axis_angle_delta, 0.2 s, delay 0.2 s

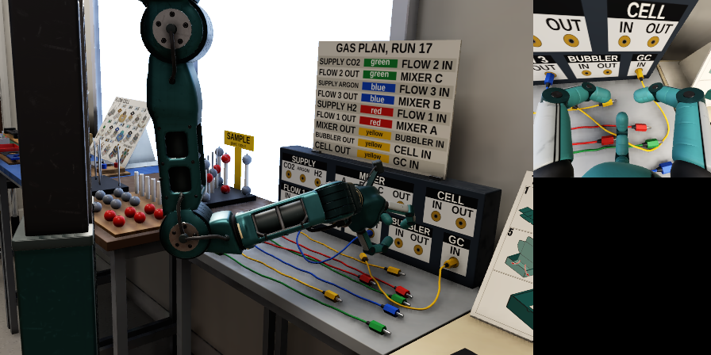R 537 9 117, 84 13 -53, -6 -94 -33, 37, tips 0 -27 137, 23 13 136, -23 13 136. Base. Camera -50 -882 456, 31 93 -22, 95 -31 3

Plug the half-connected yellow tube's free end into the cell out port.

position: -2.5 3.0 -1.0; rotation: 0.72 0.53 -0.44 28.8; gripper: 3.8; thumb: 0.0 0.0 0.0; index: 0.0 0.0 0.0; middle: 0.0 0.0 0.0
base: 0.0 0.0 0.0
